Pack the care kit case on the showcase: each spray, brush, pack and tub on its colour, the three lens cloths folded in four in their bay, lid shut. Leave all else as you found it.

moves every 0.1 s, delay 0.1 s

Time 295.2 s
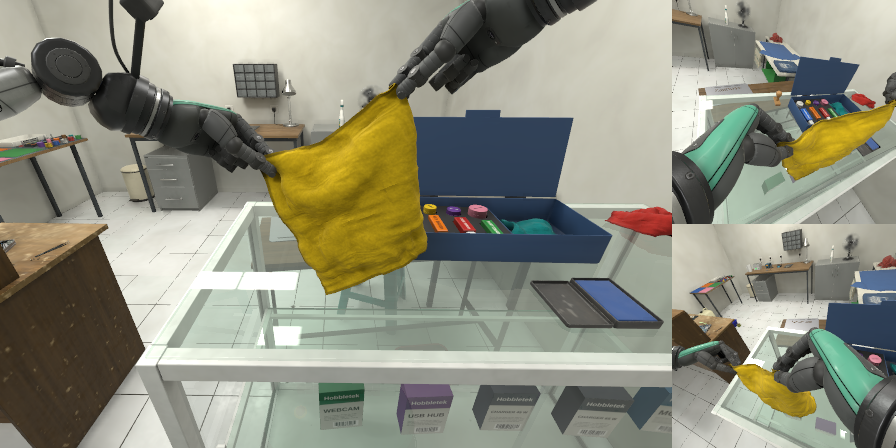C528 R519507351428569498496499600000t514537625i523549625m507549626r490543556l478542551e609516274 L475531356574567491491497400000t514461625i524452625m505449626r490457556l478458551e389525270 E500523

R495513506500501503500 L484487501501497513500
R495512507500501503500 L485488501501497513500
R494512507500501503500 L486488501502497512500
R494512506500501503500 L488488501502498511500
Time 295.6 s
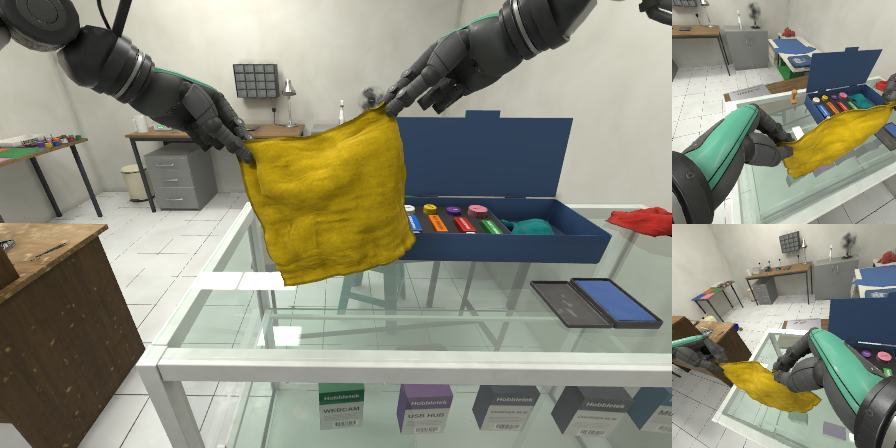C528 R517512354424565498497499600000t514537625i523549625m507549626r490543556l478542551e609519275 L468526356561579496496498400000t514461625i524452625m505449626r490457556l478458551e391520270 E500523

R494511505500501502500 L489489500501498511500
R495510505500501502500 L491490500501498510500
R495509504500501502500 L492491500501498508500
R495508503500501502500 L493492500501498507500
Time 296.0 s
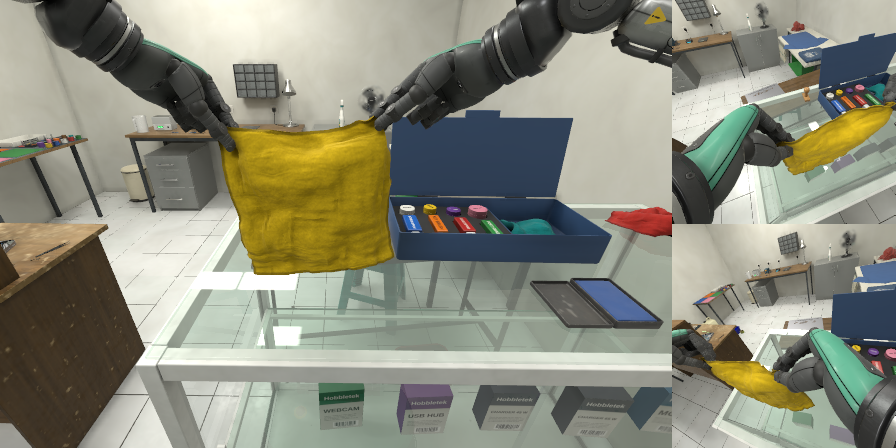C528 R514517356422563499499500600000t514537625i523549625m507549626r490543556l478542551e609521276 L463522357549587498499499400000t514461625i524452625m505449626r490457556l478458551e393516270 E500523

R495506503 L494494500501499506500
R497504502500500501500e499497500 L496495500501499505500
R498503502e500498499 L498497500
L499498500500500502500
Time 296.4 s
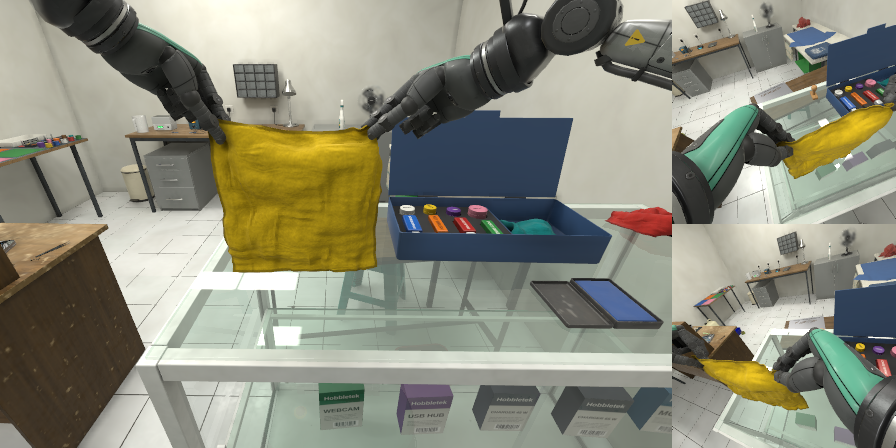C528 R513519357421562500499499600000t514537625i523549625m507549626r490543556l478542551e609520276 L461520357543590500501500400000t514461625i524452625m505449626r490457556l478458551e394514270 E500523

L499500500500500501500
hold
hold
hold
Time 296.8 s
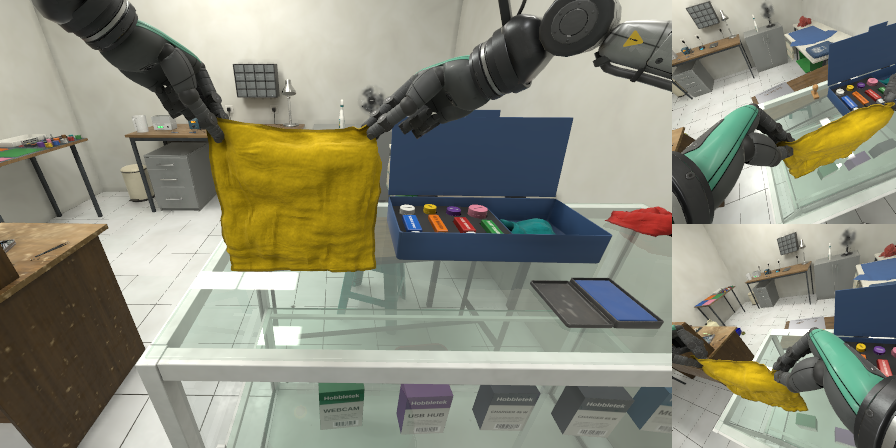C528 R513519357421562500499500600000t514537625i523549625m507549626r490543556l478542551e608521276 L461520357542591500501500400000t514461625i524452625m505449626r490457556l478458551e394514271 E500523

hold
hold
hold
hold
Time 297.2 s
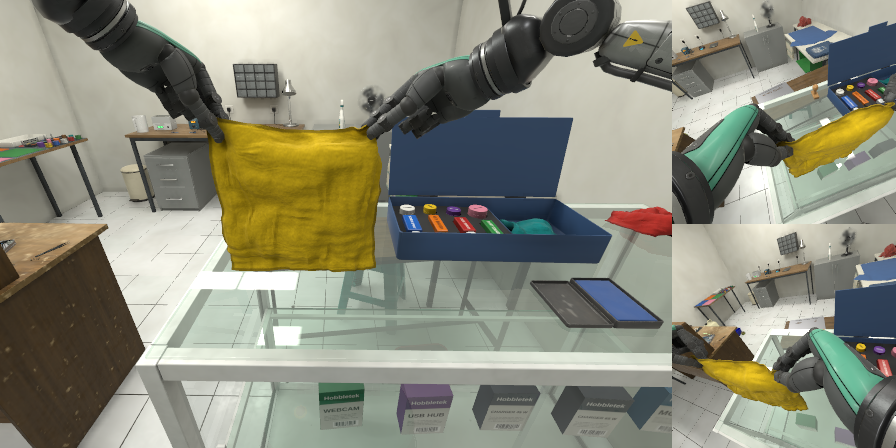C528 R513519357421562500499500600000t514537625i523549625m507549626r490543556l478542551e608521276 L461520357542591500501500400000t514461625i524452625m505449626r490457556l478458551e394514271 E500523

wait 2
R500503500 L500503500500500501500
R500507500500501499500 L500507500
R500512501499501497500 L501513501500500502500
R500515502499500496500 L500516503500500503500
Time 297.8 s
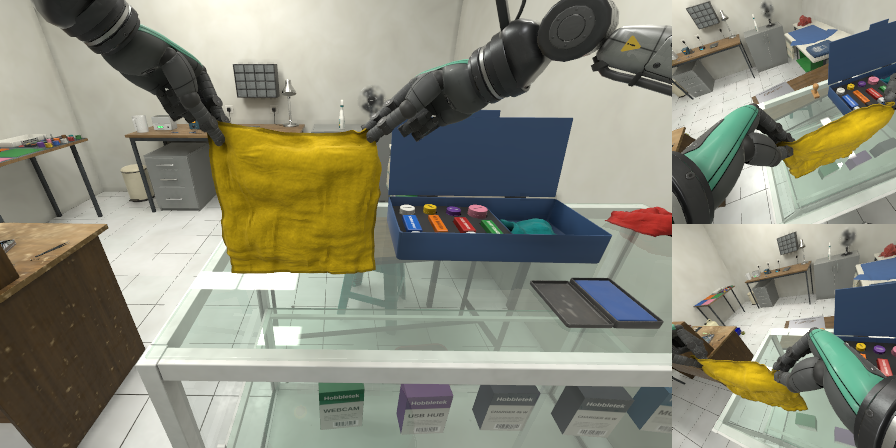C528 R513522357423563500500500600000t514537625i523549625m507549626r490543556l478542551e609521276 L461523357541591500501500400000t514461625i524452625m505449626r490457556l478458551e394514271 E500523

R500519504500500495500 L500520505500500504500e499502500
R500522506500500494500 L500523507500500503500e499502500
R499523509500500493500 L501524509500500503500
R499523512500500493500 L500524512500500503500
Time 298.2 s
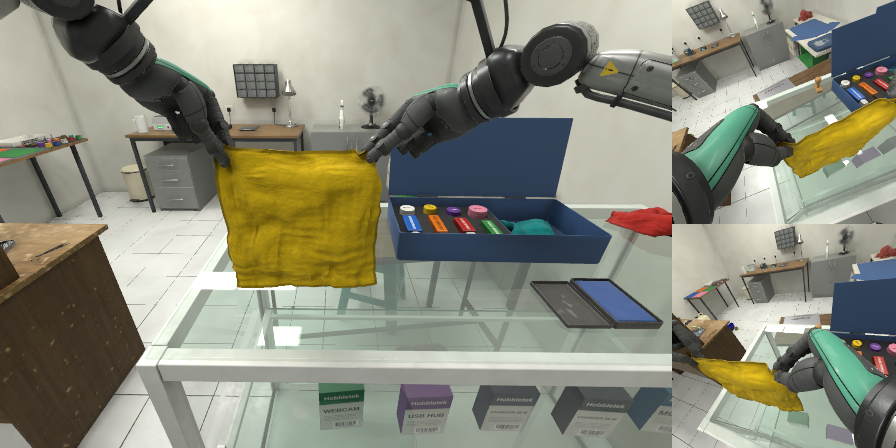C528 R513530360427568500500500600000t514537625i523549625m507549626r490543556l478542551e607522278 L461532359537593500501500400000t514461625i524452625m505449626r490457556l478458551e394516272 E500523

R500522515500500493500 L500523515
R500522516500500494500 L500522517
R500521516500500496500 L500522517
R500521517500501497500 L500521517
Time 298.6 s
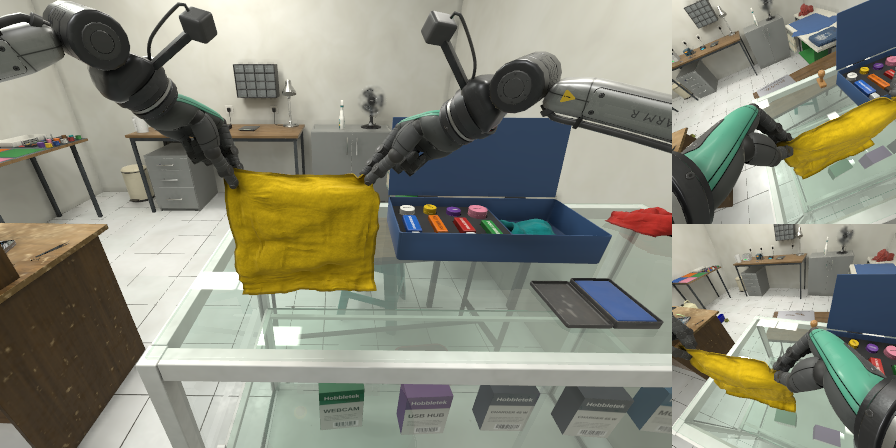C528 R513539366434575499499500600000t514537625i523549625m507549626r490543556l478542551e604524282 L461541366535594500500500400000t514461625i524452625m505449626r490457556l478458551e395519275 E500523

R501521518500501497500 L500520518
R500520518500500498500 L501520519
R500520519500500498500 L500520519
R500519520500500498500 L500519519
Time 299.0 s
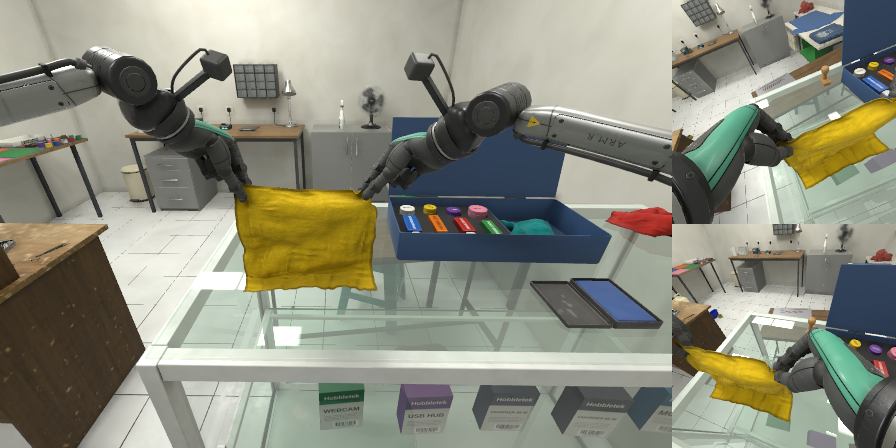C528 R513548374436577499500501600000t514537625i523549625m507549626r490543556l478542551e600527286 L461550374535594500500499400000t514461625i524452625m505449626r490457556l478458551e399522280 E500523

R501518520501500498500 L500518520e510503509
R500518519501500498500 L501518520
R500517519500501498500 L500517521
R500517520499501498500 L500517521499500500500
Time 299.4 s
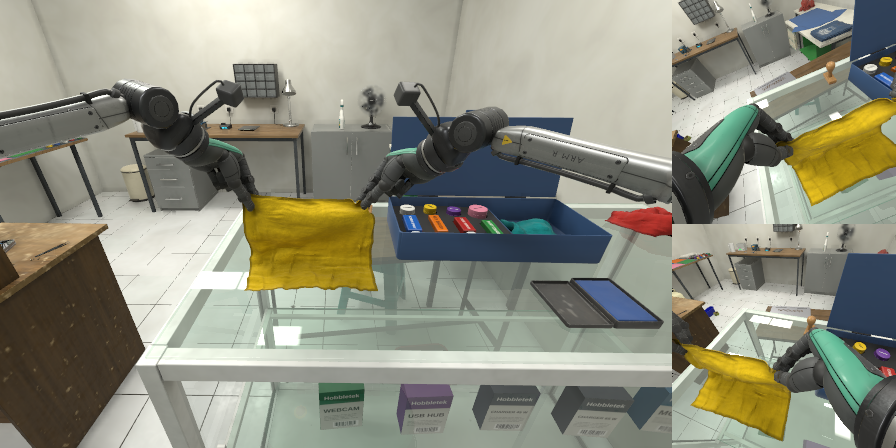C528 R513557383439579499500501600000t514537625i523549625m507549626r490543556l478542551e594530291 L460559383535594499500499400000t514461625i524452625m505449626r490457556l478458551e403524284 E500523

R500516521498500498500 L500516522
R500517521498500498500 L501516522498500500500
R501515521497500498500 L501515523497500500500
R501515520497500498500 L500514522497500501500
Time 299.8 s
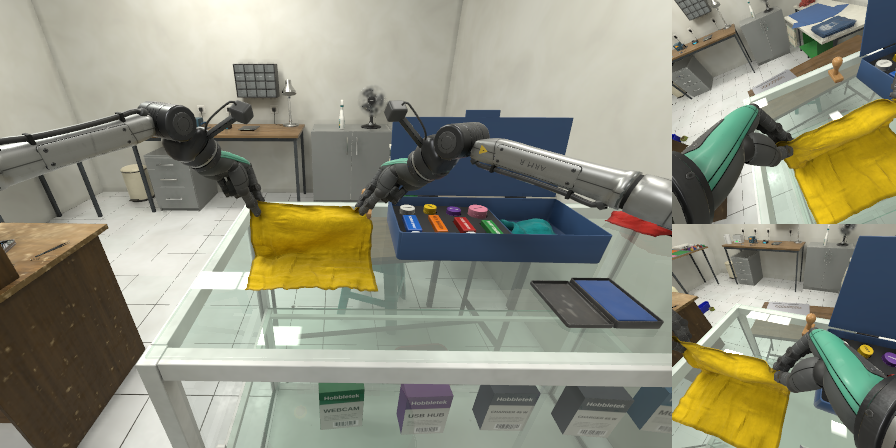C528 R513564392441581496500504600000t514537625i523549625m507550626r490543556l478542551e585533296 L460566392535594496500496400000t514461625i524452625m505449626r490457556l478458551e413528291 E500523

R500512518497500499500 L500512519498499500500
R500510515498501499500 L500510516498499500500
R500507511498501499500 L500507512498500500500
R500504507 L500504509
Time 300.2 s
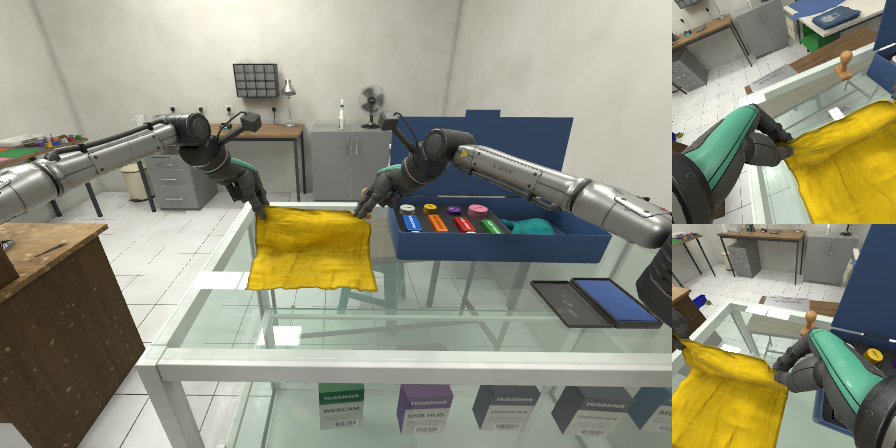C528 R513569398442581493500508600000t514537625i523549625m507550626r490543556l478542551e575536299 L460571399535593493500492400000t514461625i524452625m505449626r490457556l478458551e424532296 E500523

R501502504 L500502504
L501500501
hold
hold
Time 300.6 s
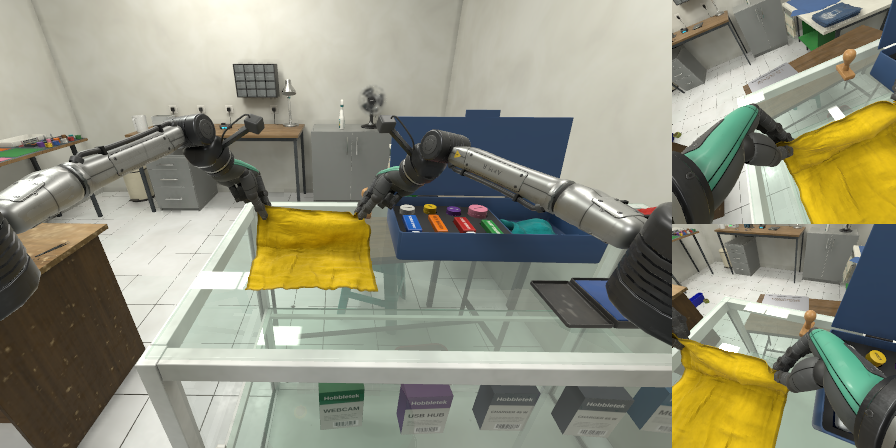C528 R513570400442581493500509600000t514537625i523549625m507550626r490543556l478542551e573536300 L461572401534594492500492400000t514461625i524452625m505449626r490457556l478458551e427532297 E500523

hold
hold
R500498496501500500500 L500498497
R500497492502500500500 L500497492502500500500
R500496487503500499500 L499496487504500500500
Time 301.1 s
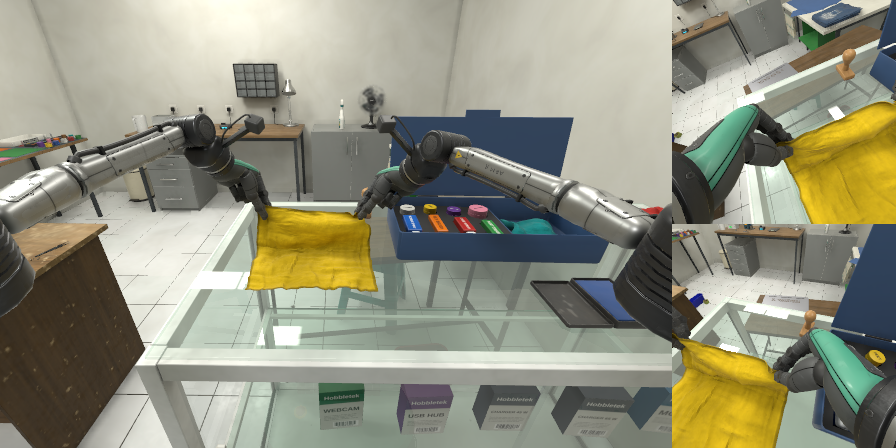C528 R513569398443582495500507600000t514537625i523549625m507550626r490543556l478542551e576536299 L461571399534594494500494400000t514461625i524452625m505449626r490457556l478458551e423532296 E500523

R500496484505499499500e526492491 L499496484505500500500e469492486
R500497480506499499500 L500497480505500500500e468491484
R501497478507500499500 L501497477506499500500
R501500477507500499500 L501499476507500500500
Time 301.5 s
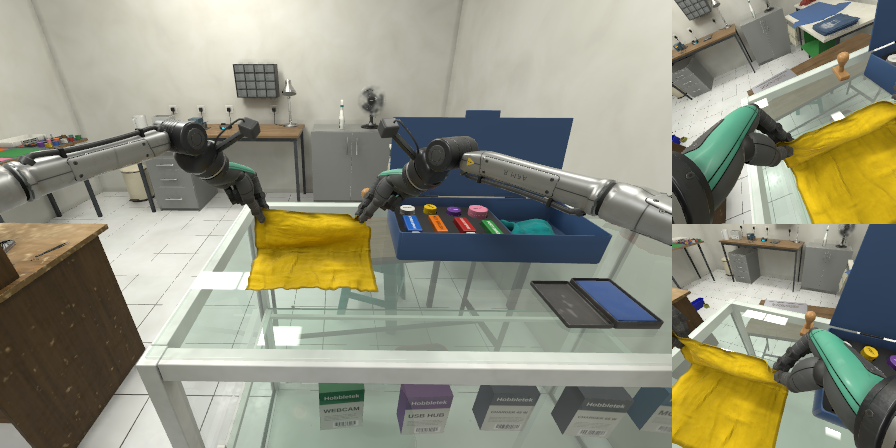C528 R513568391444583501500499600000t514537625i523549625m507550626r490543556l478542551e588532294 L461570392534594501501501400000t514461625i524452625m505449626r490457556l478458551e409529289 E500523

R501499477507499499500 L501500477507500500500
R501503476507499499500 L501503477507500500500
R501505477508500498500 L501505477508500501500
R500509477508500498500 L501507478508500501500
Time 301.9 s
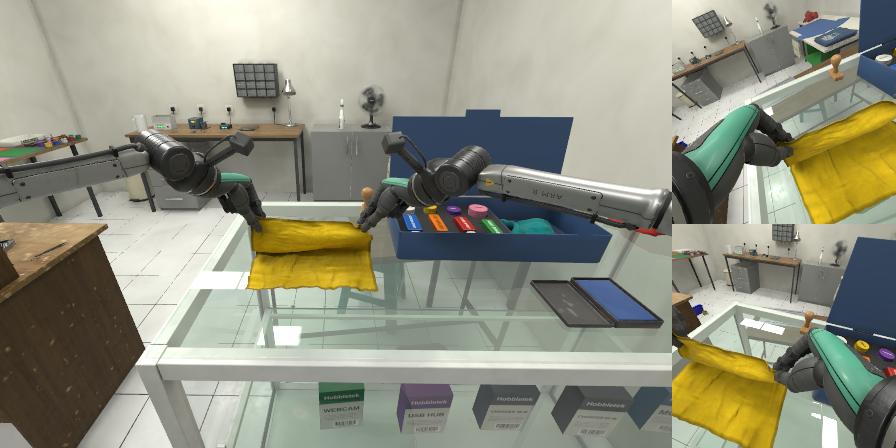C528 R514569381445583511500487599000t514537625i523549625m507549626r490543556l478542551e598531288 L461571383533594512501513401000t514461625i524452625m505449626r490457556l478458551e398528281 E500523

R500510478508500498500 L501509479508500501500
R500512478507500498500 L501511479507500501500
R501513479507500497500 L501512480507500500500
R501513481508500497500 L500512481508500500500
